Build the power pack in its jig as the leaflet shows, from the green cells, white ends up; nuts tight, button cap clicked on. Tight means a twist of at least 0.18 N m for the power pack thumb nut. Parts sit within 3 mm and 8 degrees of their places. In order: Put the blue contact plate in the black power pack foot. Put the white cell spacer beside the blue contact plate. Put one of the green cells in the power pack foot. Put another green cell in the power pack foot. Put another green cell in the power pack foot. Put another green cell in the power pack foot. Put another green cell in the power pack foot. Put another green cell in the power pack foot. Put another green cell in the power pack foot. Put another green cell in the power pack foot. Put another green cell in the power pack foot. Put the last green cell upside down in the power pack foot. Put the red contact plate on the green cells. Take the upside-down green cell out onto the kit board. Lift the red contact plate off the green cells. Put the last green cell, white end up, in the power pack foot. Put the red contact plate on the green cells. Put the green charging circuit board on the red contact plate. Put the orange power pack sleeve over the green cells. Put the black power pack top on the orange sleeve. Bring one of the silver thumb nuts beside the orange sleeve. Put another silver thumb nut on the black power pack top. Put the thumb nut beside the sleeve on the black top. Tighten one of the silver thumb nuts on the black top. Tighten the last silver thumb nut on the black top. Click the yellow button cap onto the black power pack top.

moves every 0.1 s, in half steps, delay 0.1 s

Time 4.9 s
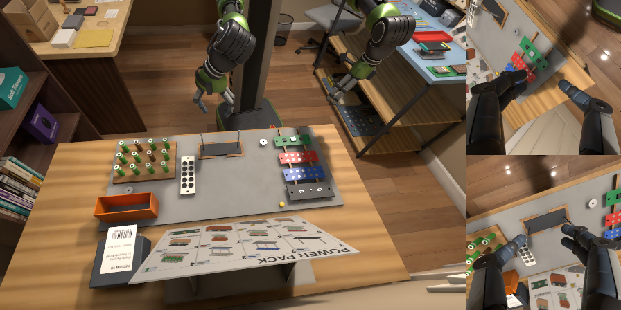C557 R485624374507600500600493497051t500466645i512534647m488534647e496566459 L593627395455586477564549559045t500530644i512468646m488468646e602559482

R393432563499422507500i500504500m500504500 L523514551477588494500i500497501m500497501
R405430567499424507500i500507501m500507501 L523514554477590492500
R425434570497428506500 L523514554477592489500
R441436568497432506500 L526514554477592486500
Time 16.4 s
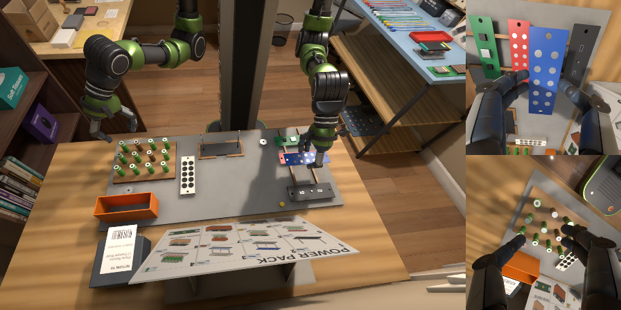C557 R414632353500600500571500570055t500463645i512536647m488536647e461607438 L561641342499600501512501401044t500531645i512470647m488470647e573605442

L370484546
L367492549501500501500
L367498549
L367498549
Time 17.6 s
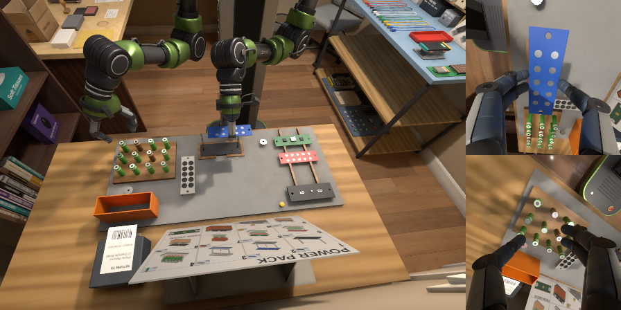C557 R413632353500600500571500570055t500463645i512536647m488536647e461607438 L497637363499600502512502401044t500531645i512470647m488470647e553602441

hold
L496502504
L501500501
L501500501
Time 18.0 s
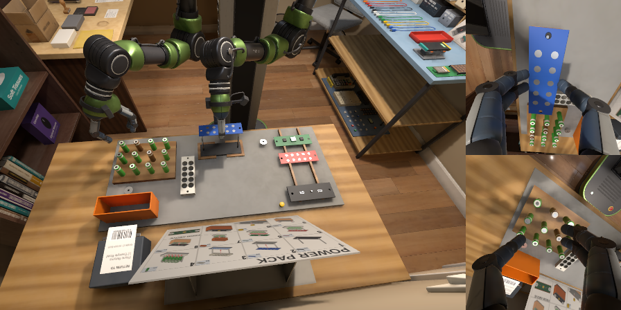C557 R414632353500600500571500570055t500463645i512536647m488536647e461607438 L492638365499600502512502401044t500531645i512470647m488470647e550601440

hold
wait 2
L501504504
L500508503
L500512503
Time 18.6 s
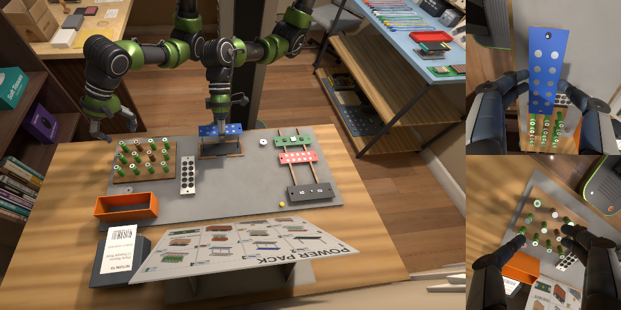C557 R414632353500600500571500570055t500463645i512536647m488536647e461607438 L492638365499600502512502401044t500531645i512470647m488470647e550601440

L500510503
hold
hold
hold
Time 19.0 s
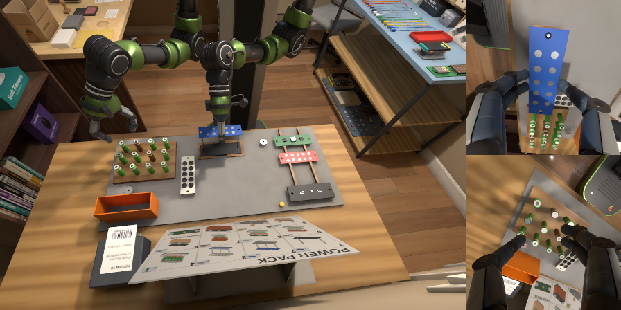C557 R414632353500600500571500570055t500463645i512536647m488536647e461607438 L491640365499600502512502401044t500531645i512470647m488470647e551601441

L501500501
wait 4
L503500503
L503502503
L503504503
L503506503
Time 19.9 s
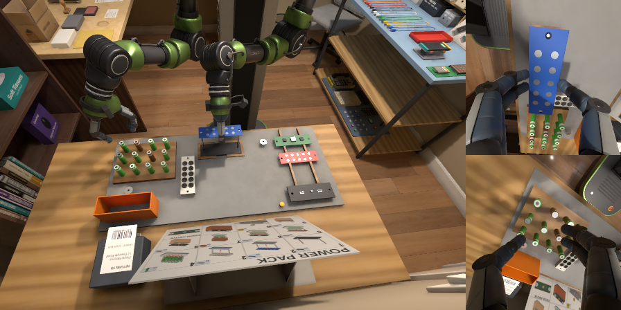C557 R414632353500600500571500570055t500463645i512536647m488536647e461607438 L491641365499600502512502401044t500531645i512470647m488470647e551601441

L503506503
L501510501
L501512501
L501514501
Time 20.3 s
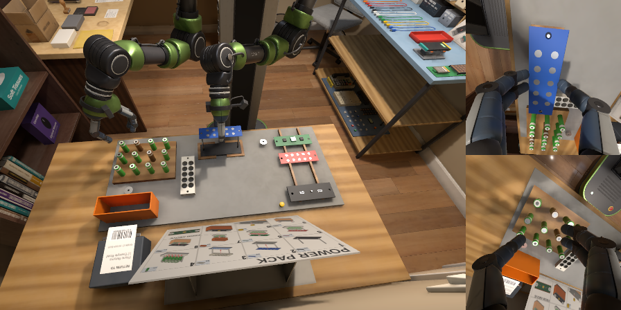C557 R414632353500600500571500570055t500463645i512536647m488536647e461607438 L492642365499600502512502401044t500531645i512470647m488470647e551602441

L501512501
L501510501
L501508501
hold
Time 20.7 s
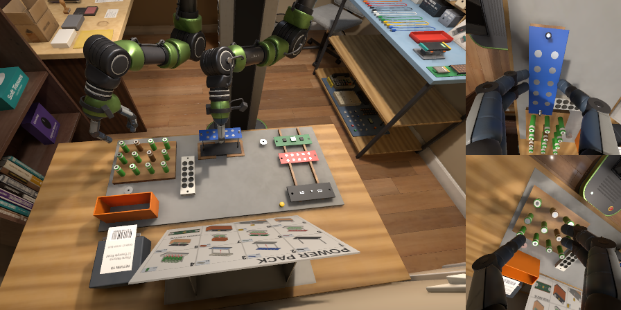C557 R414632353500600500571500570055t500463645i512536647m488536647e461607438 L491644365499600502512502401044t500531645i512470647m488470647e551602441

L501502504
hold
hold
hold
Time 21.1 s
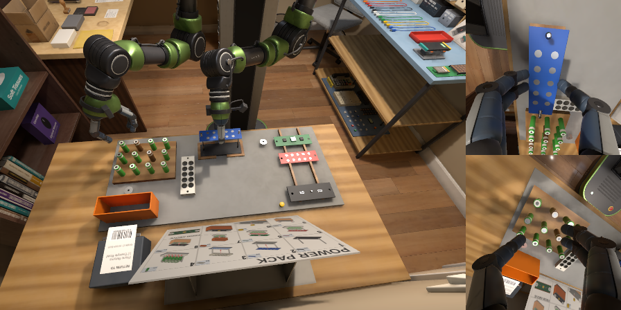C557 R414632353500600500571500570055t500463645i512536647m488536647e461607438 L491645365499600502512502401044t500531645i512470647m488470647e551602441

L501514501
L501532501501498501500
L501558501
L501574501501500504500
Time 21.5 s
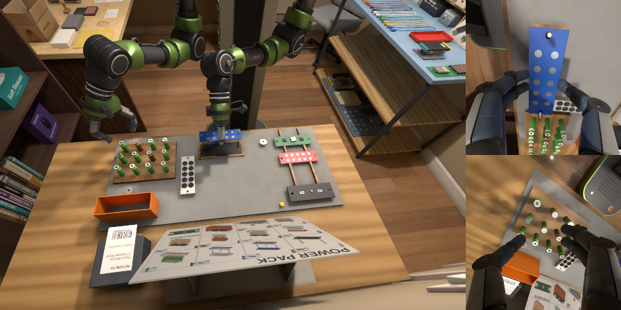C557 R414632353500600500571500570055t500463645i512536647m488536647e461607438 L491647365499600502513502401044t500531645i512470647m488470647e551602441

L501576501
L501568501
L501552501500500503500
L501538501
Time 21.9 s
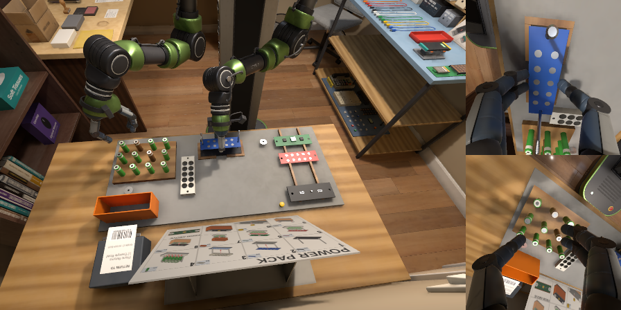C557 R414632353500600500571500570055t500463645i512536647m488536647e461607438 L491659365497600503513503401044t500531645i512470647m488470647e552602442

L500522503
hold
hold
hold
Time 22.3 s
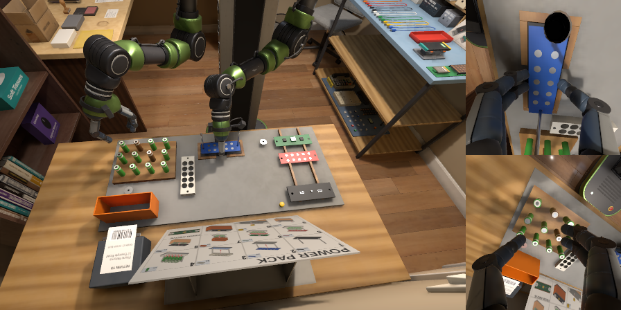C557 R414632353500600500571500570055t500463645i512536647m488536647e461607438 L491664365497600503513504401044t500531645i512470647m488470647e552602442

Lt500496500i500504499m500504499
Lt500499500i500501500m500501500
Lt500501500i500499500m500499500
Lt500502500i500497500m500497500
Lt500503500i500496500m500496500
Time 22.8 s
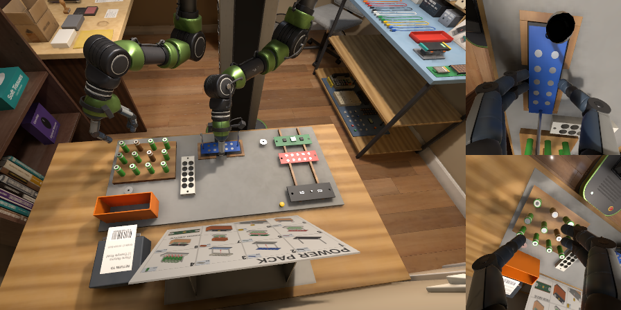C557 R414632353500600500571500570055t500463645i512536647m488536647e461607438 L491664365497600503513504401045t500532646i512470647m488470647e552602442

Lt500504500i500496500m500496500
Lt500503500i500497500m500497500
hold
L503496503
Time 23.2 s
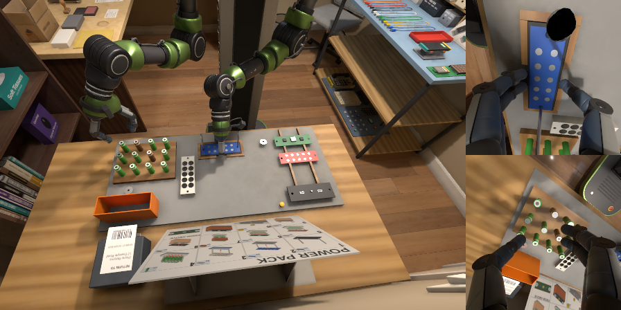C557 R414632353500600500571500570055t500463645i512536647m488536647e461607438 L491664365497600503513504401053t500536646i512466647m488466647e552602442

L504478501
L504454501
L503418500
R504498501 L503390503
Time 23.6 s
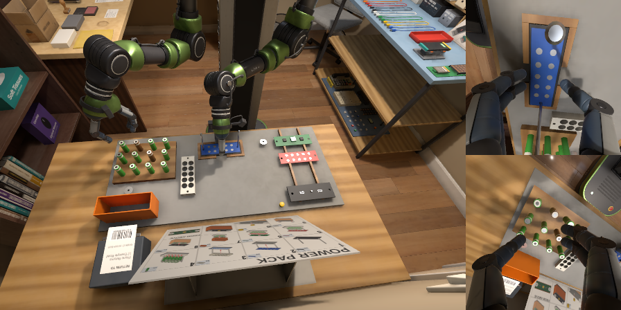C557 R414632353500600500571500570055t500463645i512536647m488536647e461607438 L491660365497600503513504401054t500536646i512465647m488465647e552602442

R520500494500508500500 L507372501
R542502483500516500500 L521372501
R578504467500528500500 L558406496
R606506453500538500500 L599448491
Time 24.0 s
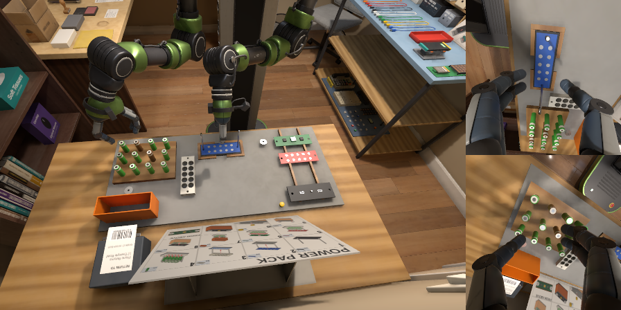C557 R417633351500600500575500566055t500463645i512536647m488536647e461607438 L493641365496600503513503401054t500536646i512465647m488465647e552602441

R624508446500544500500 L629482487500500497500
R631508442500548500500 L641496485t500499500i500501500m500501500
R634508442500550500500 L643498487
R633512440500550500500 L641500488
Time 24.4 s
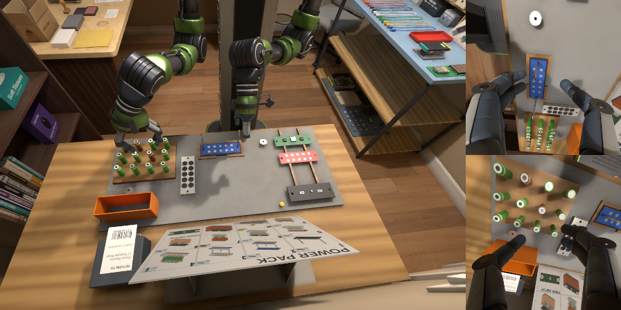C557 R437634342500600500589500546055t500463645i512536647m488536647e464606433 L513637362497600503513503401053t500536646i512465647m488465647e560605445

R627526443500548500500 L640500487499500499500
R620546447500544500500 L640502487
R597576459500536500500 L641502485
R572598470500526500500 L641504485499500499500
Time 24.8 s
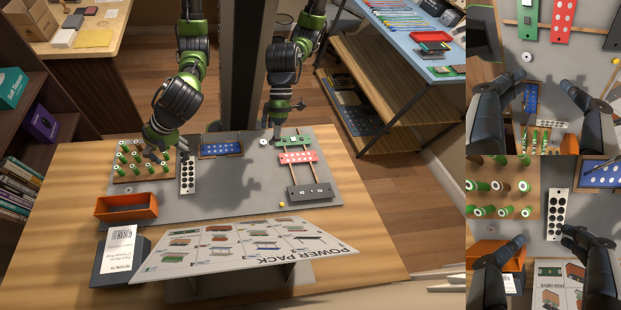C557 R455638334500600500597500523055t500463645i512536647m488536647e468604422 L533637360497600503513503401052t500535646i512466647m488466647e569607450

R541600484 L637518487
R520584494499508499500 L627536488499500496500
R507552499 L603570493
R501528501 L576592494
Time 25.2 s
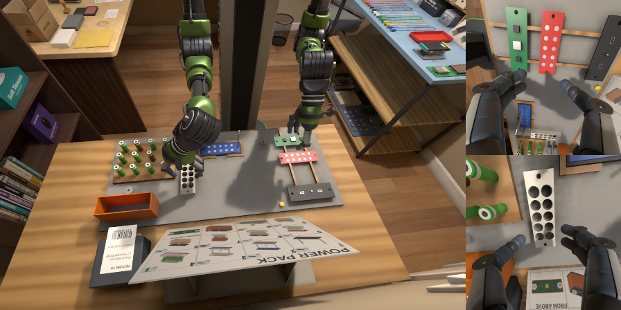C557 R465655330500600501599500512055t500463645i512536647m488536647e471602417 L558641358498600502512503401052t500535646i512466647m488466647e574608455

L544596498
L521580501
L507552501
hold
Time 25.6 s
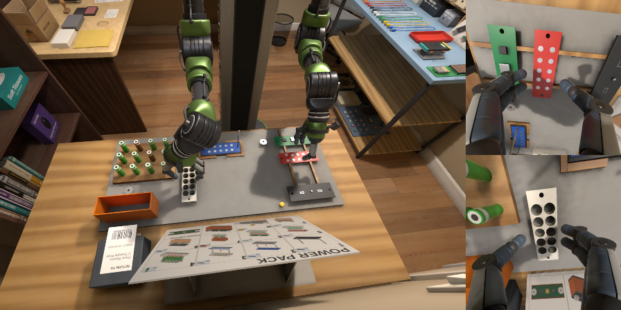C557 R465657330500600500599500511055t500463645i512536647m488536647e471602417 L565654357499600503512503401052t500535646i512466647m488466647e575608458

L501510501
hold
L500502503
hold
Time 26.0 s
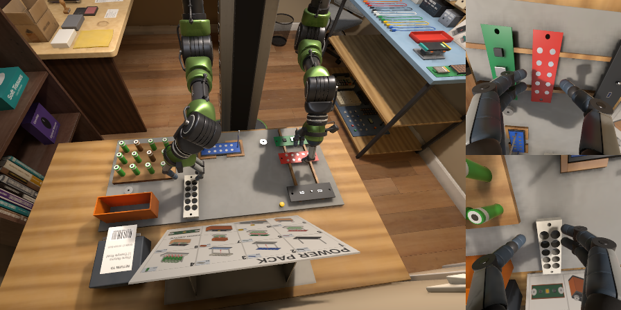C557 R465657330500600500599500511055t500463645i512536647m488536647e471602418 L566657357499600502513502401052t500535646i512466647m488466647e575608459

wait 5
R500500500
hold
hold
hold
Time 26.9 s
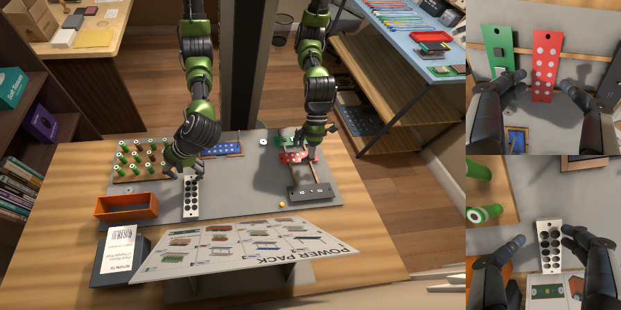C557 R465658329500600500599500511055t500463645i512536647m488536647e471602417 L566658357499600502513502401052t500535646i512466647m488466647e575608459

R500480503
R500458503
R500422503
R501400499
R507396476
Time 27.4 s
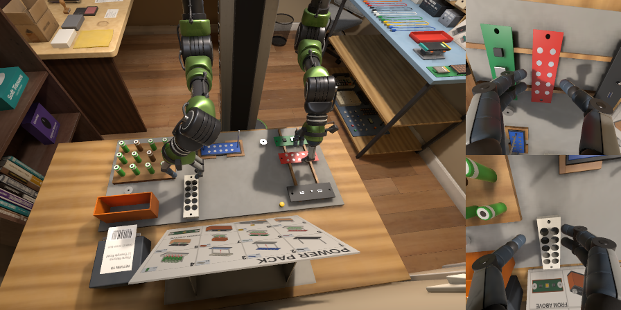C557 R465652329500600500599500511055t500463645i512536647m488536647e471602417 L566658357499600502513502401052t500535646i512466647m488466647e575608459

R515416450
R524462425
R528514415
R521564433
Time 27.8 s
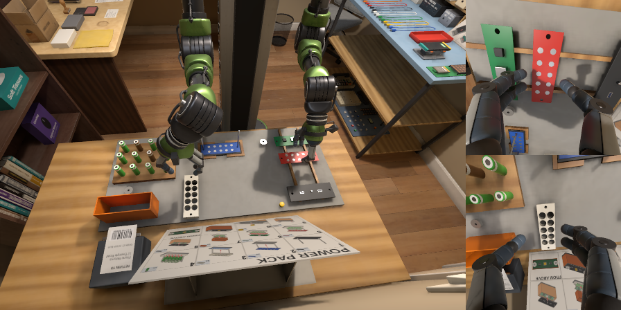C557 R466638323500600500599500511055t500463645i512536647m488536647e473598409 L566658357499600502513502401052t500535646i512466647m488466647e575608459

R513594462
R503596489
R500578500
R499548504
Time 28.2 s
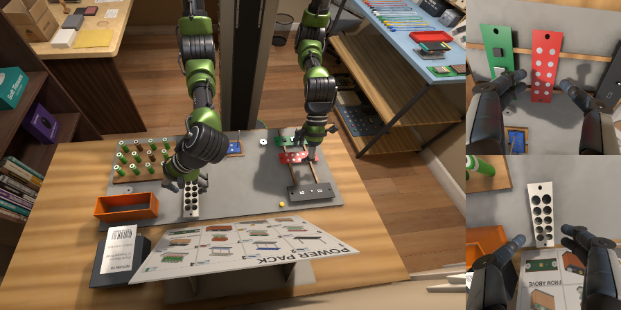C557 R469651314500600501599500511055t500463645i512536647m488536647e474594401 L566658357499600502513502401052t500535646i512466647m488466647e575608459

R500524503
R500510503
L500498500
hold
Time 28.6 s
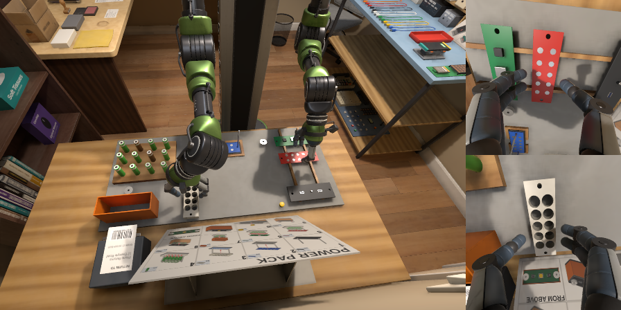C557 R469657314500600500599500511055t500463645i512536647m488536647e474594401 L566658357499600502513502401052t500535646i512466647m488466647e575608459

hold
hold
R500514503500502500500
R501528501
R501538501
